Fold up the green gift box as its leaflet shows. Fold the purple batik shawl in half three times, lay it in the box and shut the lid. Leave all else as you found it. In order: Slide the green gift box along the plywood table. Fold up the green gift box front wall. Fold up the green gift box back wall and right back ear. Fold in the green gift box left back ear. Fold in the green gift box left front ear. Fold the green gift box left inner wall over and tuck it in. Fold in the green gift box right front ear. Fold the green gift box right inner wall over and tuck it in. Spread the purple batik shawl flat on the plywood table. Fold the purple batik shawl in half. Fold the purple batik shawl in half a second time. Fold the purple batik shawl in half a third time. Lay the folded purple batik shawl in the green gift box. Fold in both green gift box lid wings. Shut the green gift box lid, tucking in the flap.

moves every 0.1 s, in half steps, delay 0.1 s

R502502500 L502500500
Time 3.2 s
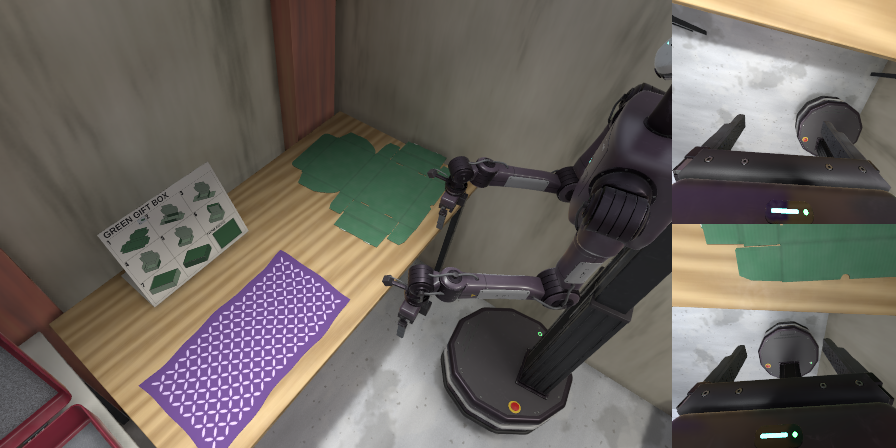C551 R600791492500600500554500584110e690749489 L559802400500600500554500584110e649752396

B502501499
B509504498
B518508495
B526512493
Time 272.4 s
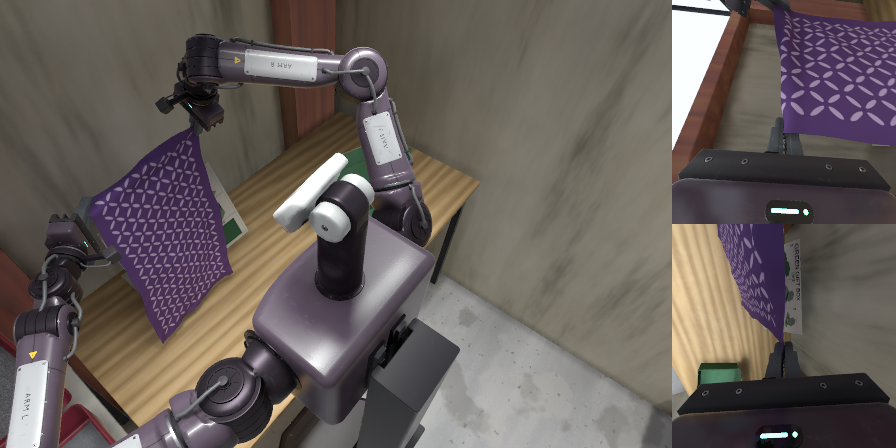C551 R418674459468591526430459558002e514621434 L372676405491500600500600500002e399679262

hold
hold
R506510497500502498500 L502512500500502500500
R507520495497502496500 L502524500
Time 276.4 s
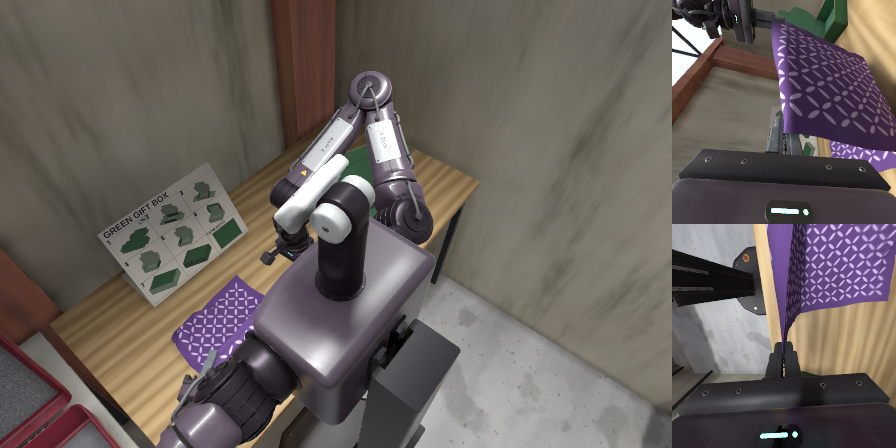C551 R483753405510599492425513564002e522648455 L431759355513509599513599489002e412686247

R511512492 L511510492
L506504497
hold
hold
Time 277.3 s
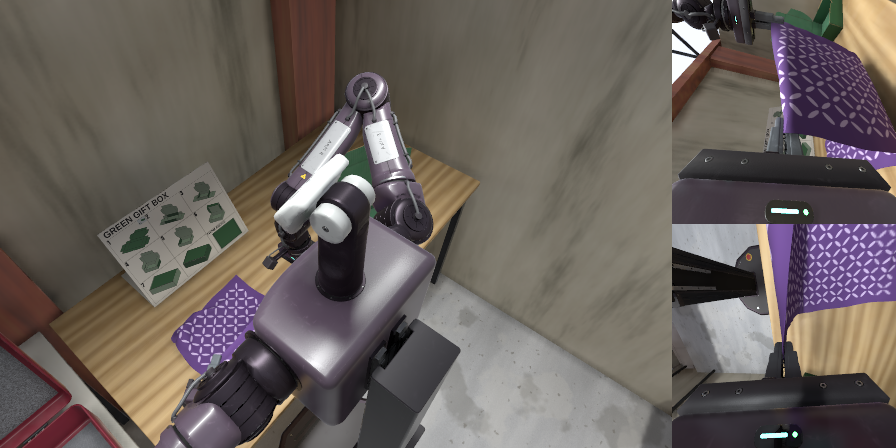C551 R484755404511599491425514564002e521648455 L432760354513510599513598488002e412687247

hold
hold
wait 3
R497504505500498500500 L497502505
R487508510 L489504510500498500500
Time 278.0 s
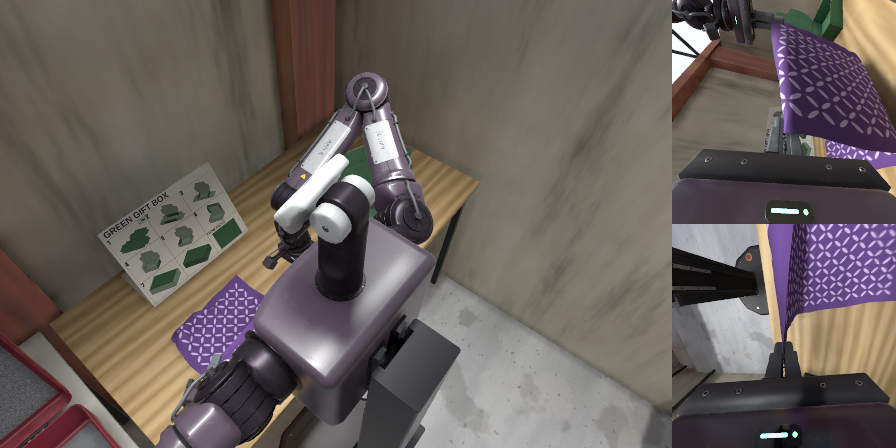C551 R483755404511599491425514564002e521648455 L432760354513510599513598488002e412687247

R480510517 L482508515498496498500
R476514519 L478512517498496498500
R473518522500500502500 L474516518498496498500e488514516
R471522522 L472520520495496497500e487516520
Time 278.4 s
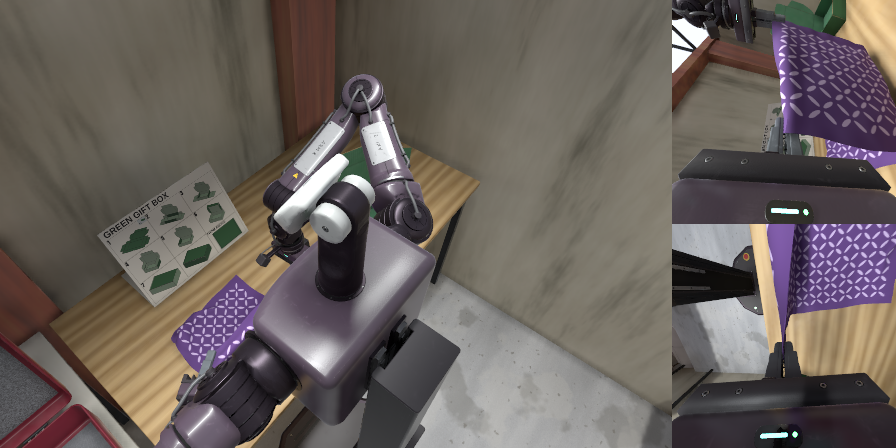C551 R478757408511599491424514564002e519650456 L427762358511511599515598488002e411689249

R469530524 L471526522495494497500
R467538527 L471534522495494497500
R465542525e474534504 L471540520495494497500
R465542525e477540505 L471540520494494497500
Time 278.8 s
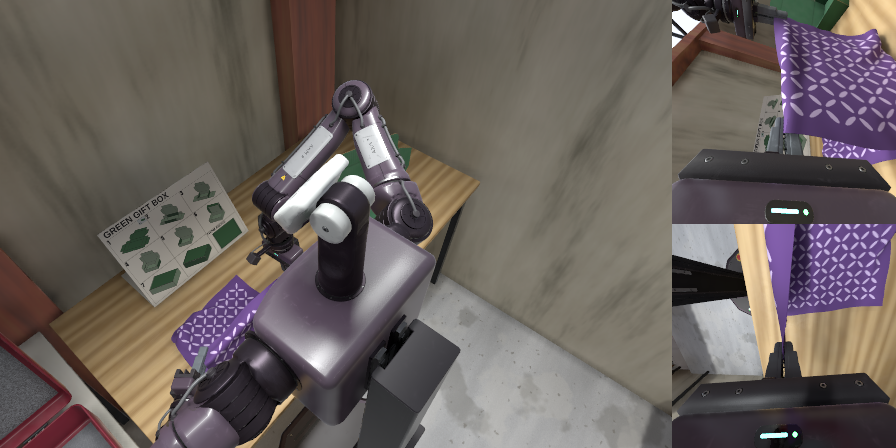C551 R471764414511599491424514564002e514653455 L420768363508513599518597486002e408693253

R467542525 L472540520494494497500
R467542525 L473540522495494497500
R467542525 L471540522495494497500
R467542525 L471538520494494497500
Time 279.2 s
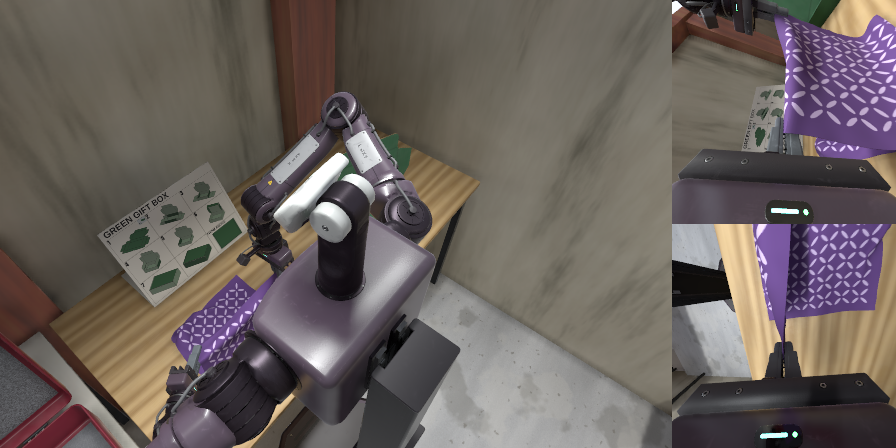C551 R463773419511599491424514564002e508661456 L414777368504517599521596483002e406700259

R467542525e479538497 L472540520494494497500
R469542524e481546497 L474540520494494499500
R469544524e475536491 L472540520494494499500
R469542522 L472540520495494497500
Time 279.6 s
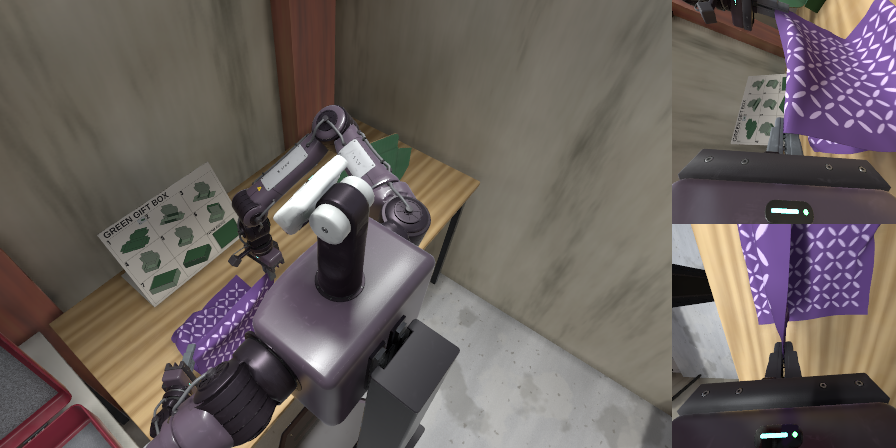C551 R454784426511599491424514564002e502671454 L406787373499522598524595479002e405707265

R471540520 L476538517495496497500
R474538520 L478534515495496497500
R480532517e483530492 L482530515496496499500
R482528515e489534493 L486526512496496499500
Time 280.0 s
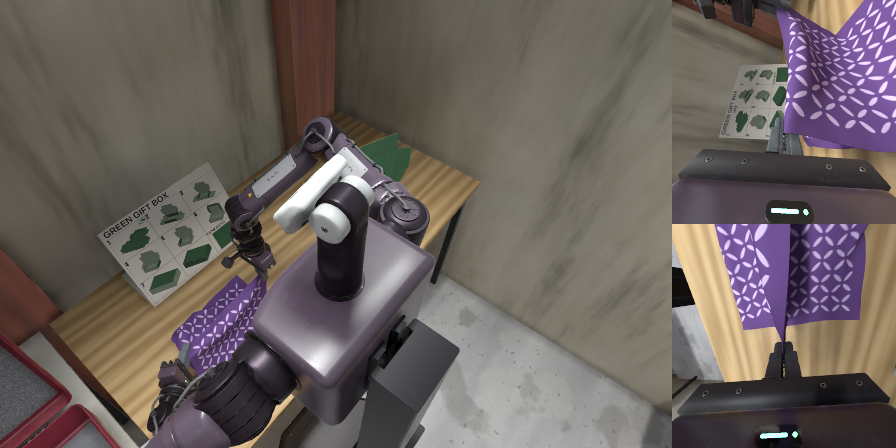C551 R448791430511599491424514564002e497675452 L401793376497524597527594478002e405711269

R485522510e491526493 L489522508496496499500
R491518507 L491518505
R497510505
hold
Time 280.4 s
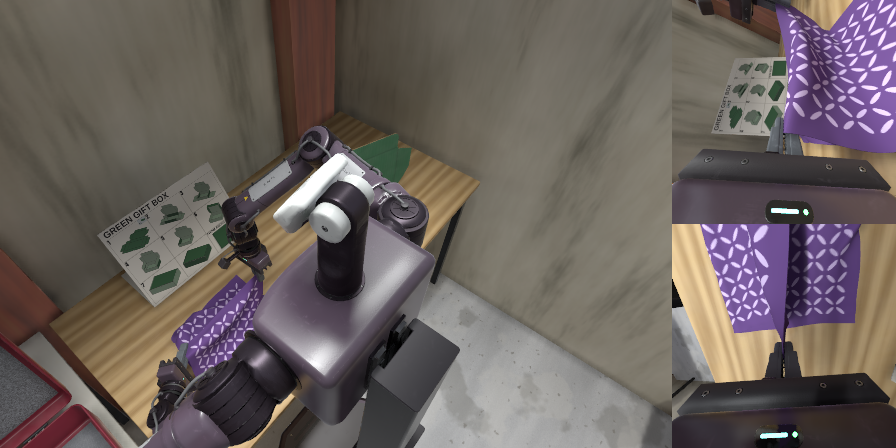C551 R445796432511599491424514564002e495681450 L398798378495526596528593476002e405714273

hold
hold
L502502500
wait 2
L502500500
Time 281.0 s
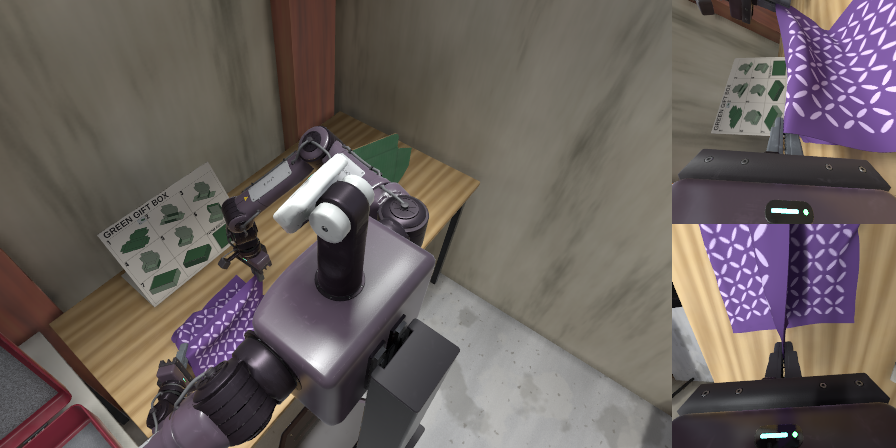C551 R445796432510599491424514564002e495681450 L398798378495526596528593476002e405714273

R502500500
Re502504502 L502500500e496500499
Re502508502 Le494502497
R502500500e505508503 Le495504493
Re505508503 Le494506489
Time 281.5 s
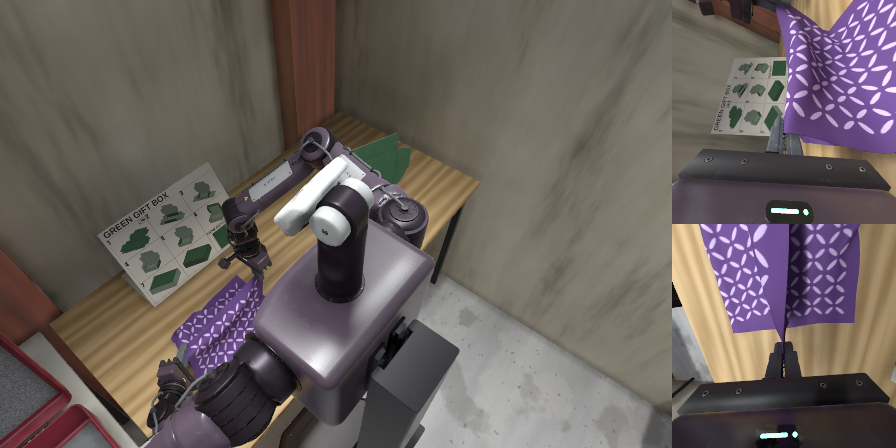C551 R445796432510599491424514564002e495682451 L398798378495526596528593476002e405715272

Re505510503 Le494508487
Re506512503 L502498500e494508485
Re506514503 Le496508484
R502500498e506516503 Le498510484
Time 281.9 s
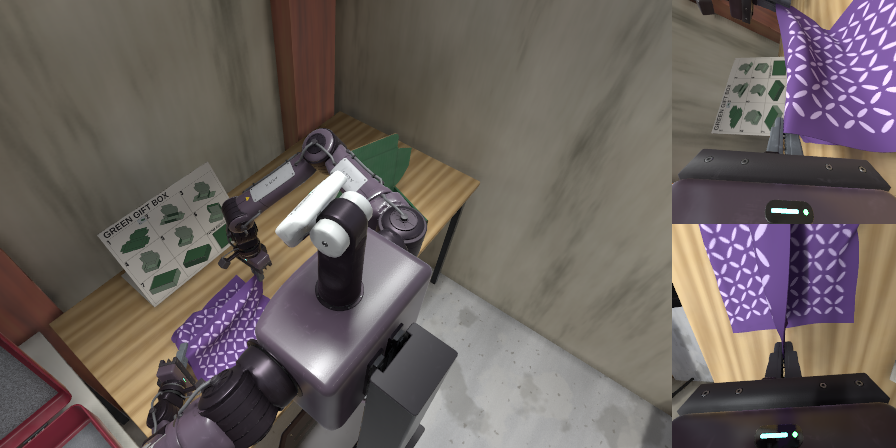C551 R445796432510599491424514564002e497684452 L398798378495526596528593476002e403716269

Re506514503 Le498512484
Re508516503 Le498514482
Re508518503 Le498514482
Re508518503 Le500514482
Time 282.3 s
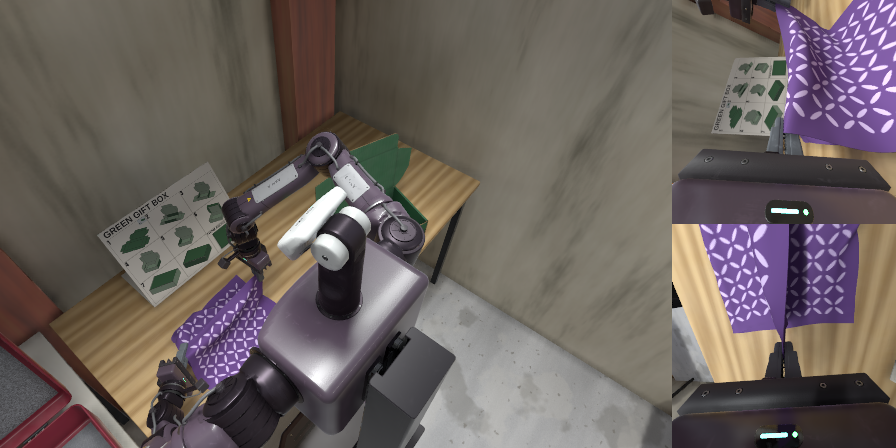C551 R445796432510599491424514564002e499687452 L398797378495526596528593476002e403719266

Re508518501 Le501516482
Re508520501 Le503516481
Re508520501 Le504516483
Re506518499 Le504516483
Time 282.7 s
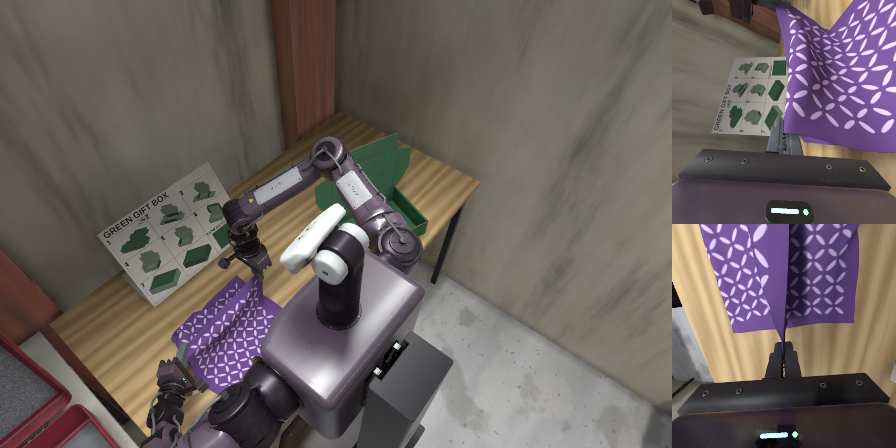C551 R445795432510599491424513564002e501691453 L398797378495526596528593476002e403722261

Re506520499 Le504518483
Re508520499 Le506518483
Re508520499 L502502500e508520483
Re506520497 Le508520483
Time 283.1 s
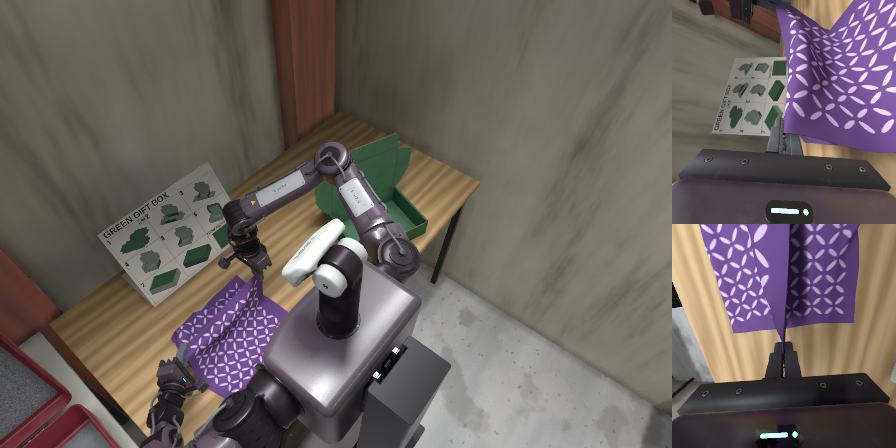C551 R445795432510599491424514564002e504696453 L398797378495526596528593476002e405727256

R502502500e506518497 Le506518485
Re504516497 Le507514489
R502502500e502512498 Le505512491
Re500510498
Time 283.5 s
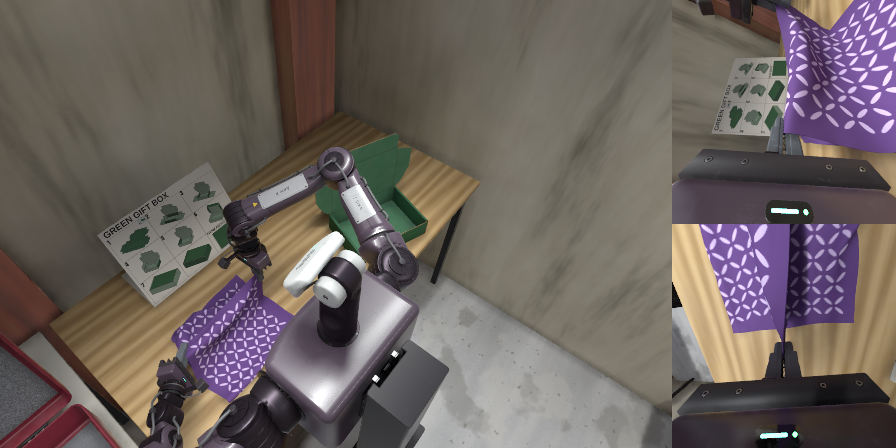C551 R445795432510599491424514564002e505699453 L398797378495526596528593476002e406730254

L502502500
Re500504498 Le502506498
hold
hold
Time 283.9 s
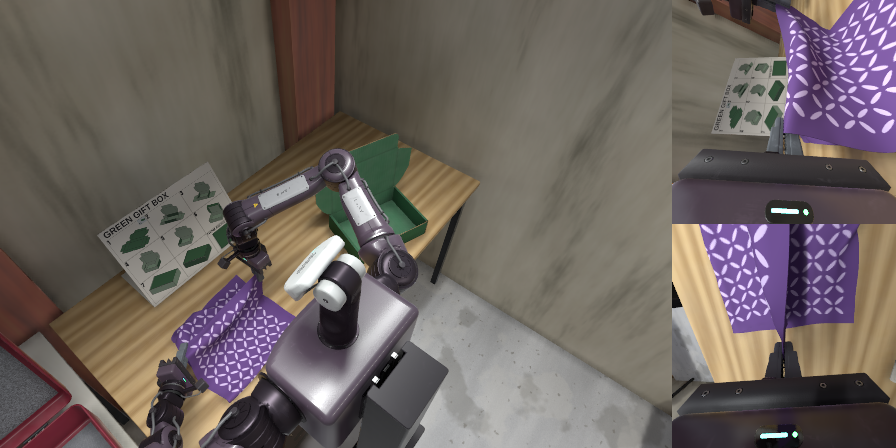C551 R445796432510599491424514564002e505700453 L398798378495526596528593476002e407731253

hold
hold
R495504509 L499506506500500498500
R489506520 L496508513498500498500
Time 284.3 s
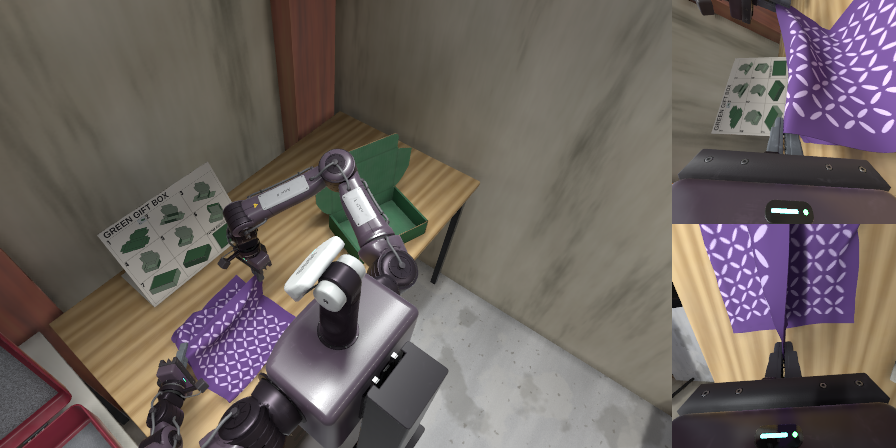C551 R445796432510599491424514564002e505701453 L398798379496526596528593476002e407732253

R483510527500500498500 L490510517498500498500
R480512531 L487512522497500496500
R476516532 L483516523497498496500
R476520528 L483520521495498497500
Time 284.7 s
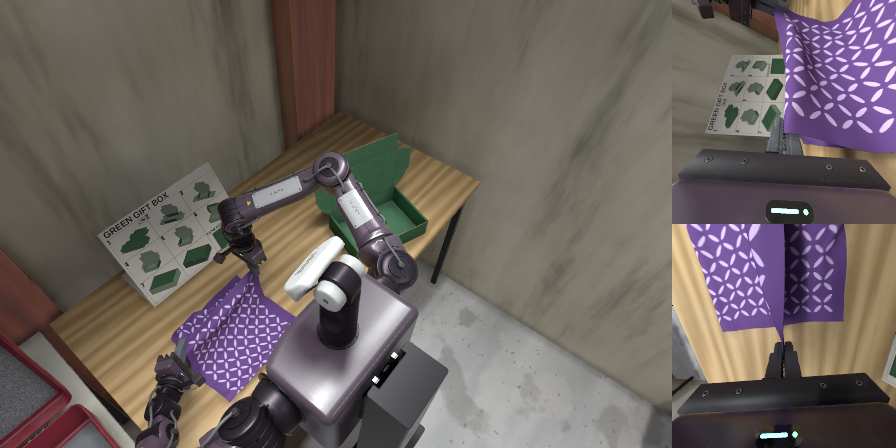C551 R440798438511599491424515564002e502702451 L395800383496528596531592475002e405734256

R475524526 L480524519495500497500
R475528524 L478524519495500495500
R477534521500500500500 L478526519495500495500
R476536519 L478528519493500493500
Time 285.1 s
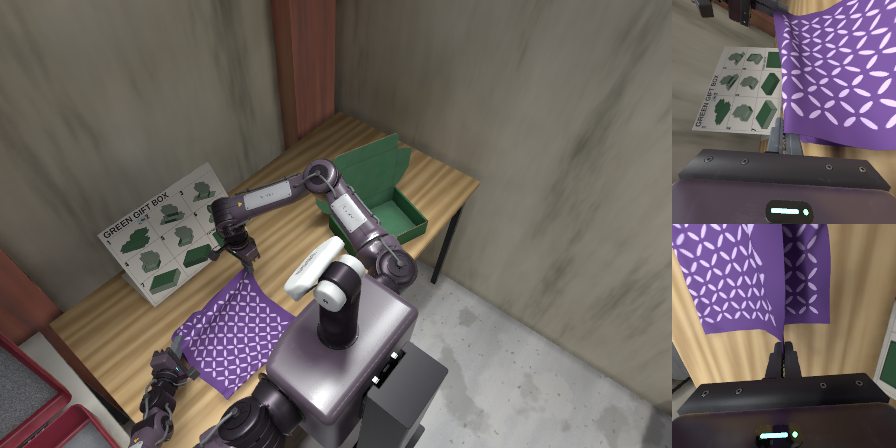C551 R433804444512599491424515564002e494707448 L390806388497531595534590472002e401738262

R478538517 L480530517493500493500
R480540517498500498500 L480530517493500493500
R480540515 L480530515490500489500
R482540513 L480528513488500488500
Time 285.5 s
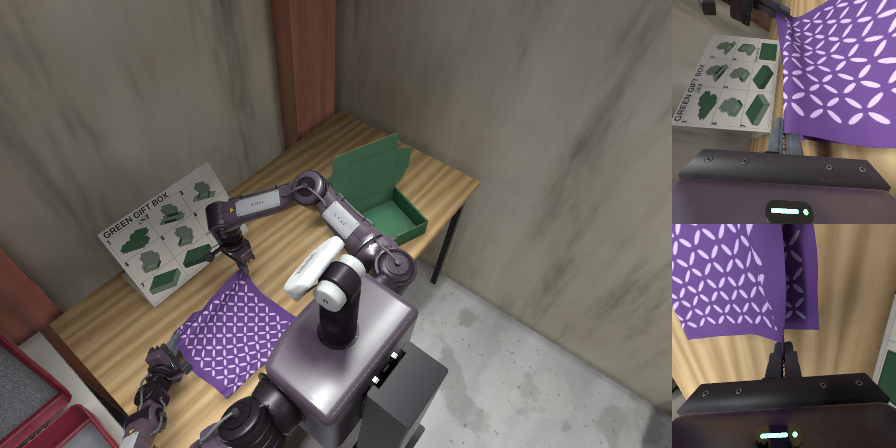C551 R429812448513599489425517563002e489712445 L385811391499536593539586467002e400740266

R483538508500500500500 L481526511488500488500
R487536506 L483524508488500488500
R489532506500500500500 L487522506488500489500
R490528503 L490518503490500489500
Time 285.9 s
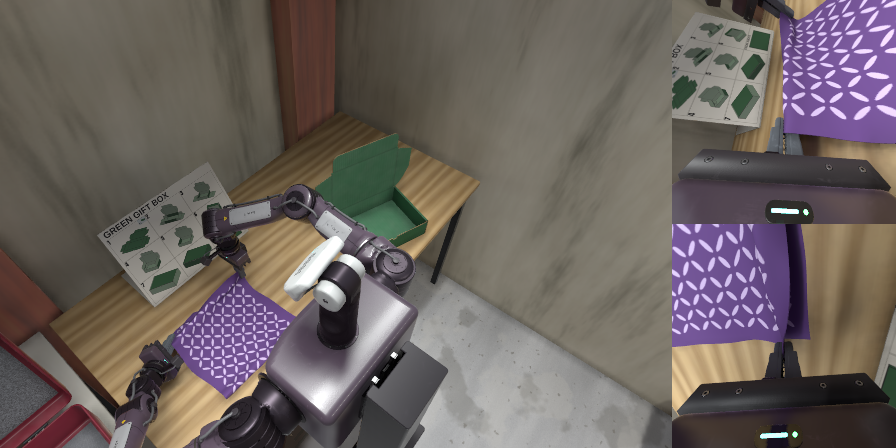C551 R425820450513598489425517563002e483719440 L381817394503544590547578460002e398742271

R492524503 L492516503493500491500
R496520501 L492514501493500493500
R498518500 L494512501493500493500
R498514500 L498510500495500493500
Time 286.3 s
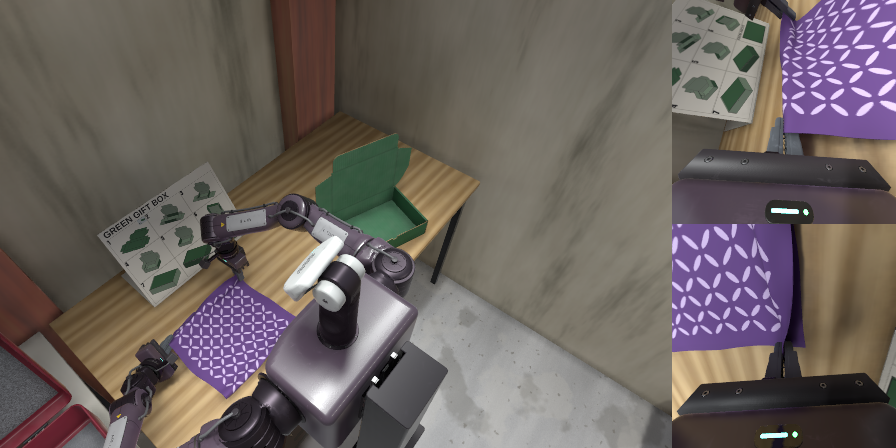C551 R423825450513598489425517563002e479724436 L378820394507549587553572455002e396742275

R500510500 L500506502
L500502500498500500500
hold
hold
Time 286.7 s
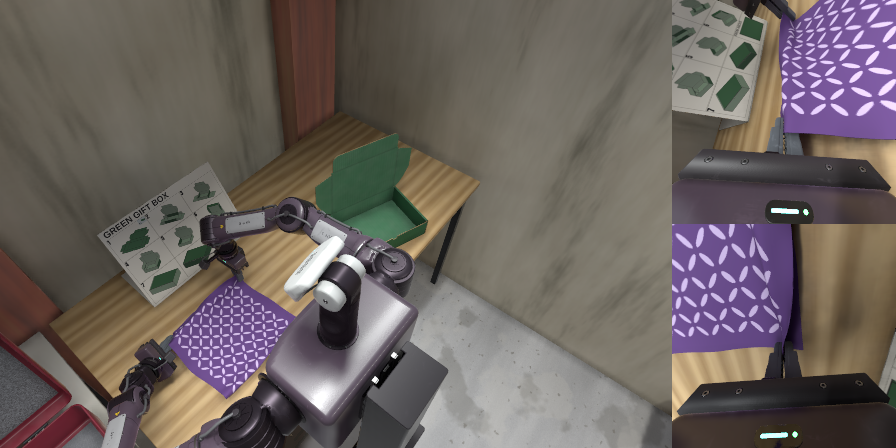C551 R422825451513598489425517563002e478725435 L378821395507550586554570454002e396742276

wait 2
R504502497500502500516 L502502500502500500514
R504500497
R502498500 L502500500
L502498500
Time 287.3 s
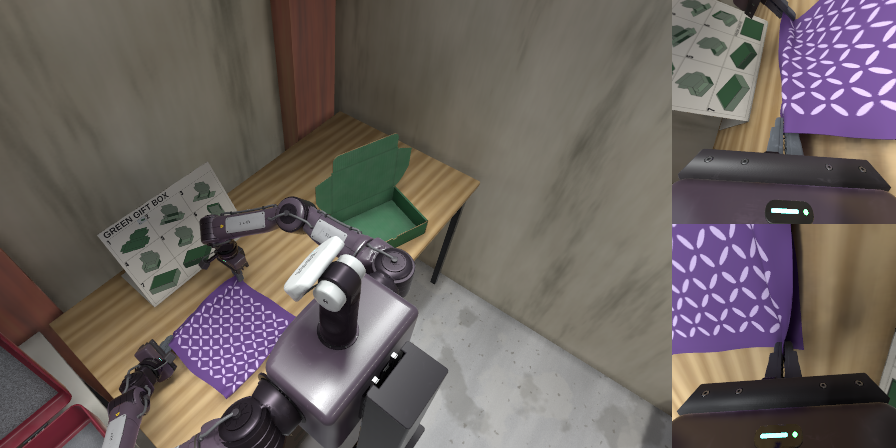C551 R423825450513598489425517564002e478725435 L378821395507550587554571455006e396743276

R500498502 L500498500
R498496502 L496498499
R497496505502500502500 L485498496498500498500
R493494509505500505500 L475496493495500495500
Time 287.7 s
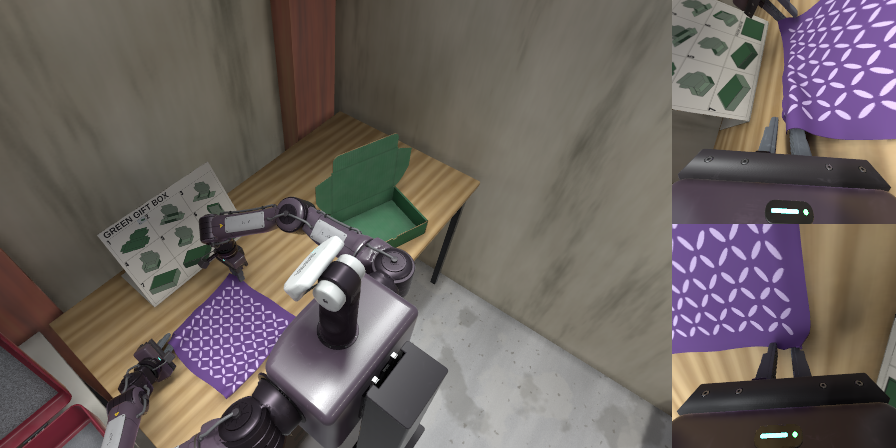C551 R422824451513599489425517564018e478725435 L377821394508550586554570454016e396742276

R490490514507500509500 L466494491493500491500
R488484516510500511500 L464492487490500489500e492482513
R490478514510500511500 L466484485488500488500
R491472509508500511500 L470476484486500486500
